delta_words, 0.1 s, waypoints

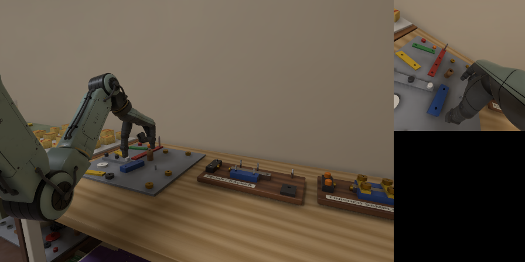R -207 273 818, 1 100 0, 65 -1 76, 69, tips 19 -4 148, 19 116 150, 8 52 89, -13 48 80. Base. Camera 362, 0 24 97, 100 0 0

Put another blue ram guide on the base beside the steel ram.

R left 17 down 5 away 2 ccw 3 close 1t500501500m500500499r500500499 B500500500
